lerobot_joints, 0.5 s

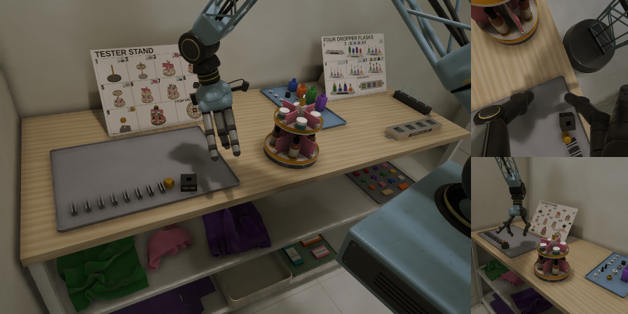R joints -8 45 5 97 -16 56 -122, 677 81 147, -24 -23 -94, -81 58 7, 57, tips 0 -42 176, 30 124 157, 0 39 178, -30 125 157. Torso joints 584. Camera 40 601 684, 60 -53 -60, -60 -79 10
{"j1.pos": -8.1, "j2.pos": 45.0, "j3.pos": 5.2, "j4.pos": 97.5, "j5.pos": -16.3, "j6.pos": 55.7, "j7.pos": -121.7, "grip.pos": 38, "thumb_x.pos": 0.0, "thumb_y.pos": -41.6, "thumb_z.pos": 175.8, "index_x.pos": 30.3, "index_y.pos": 124.4, "index_z.pos": 157.3, "middle_x.pos": 0.0, "middle_y.pos": 39.1, "middle_z.pos": 178.1, "ring_x.pos": -30.3, "ring_y.pos": 124.8, "ring_z.pos": 156.7, "t1.pos": 584.0}

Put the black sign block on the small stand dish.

{"j1.pos": -9.6, "j2.pos": 46.4, "j3.pos": 10.9, "j4.pos": 104.3, "j5.pos": -14.0, "j6.pos": 32.8, "j7.pos": -121.8, "grip.pos": 38, "thumb_x.pos": 0.0, "thumb_y.pos": -41.9, "thumb_z.pos": 175.8, "index_x.pos": 30.3, "index_y.pos": 124.4, "index_z.pos": 157.4, "middle_x.pos": 0.0, "middle_y.pos": 39.3, "middle_z.pos": 178.1, "ring_x.pos": -30.3, "ring_y.pos": 124.9, "ring_z.pos": 156.6, "t1.pos": 584.0}
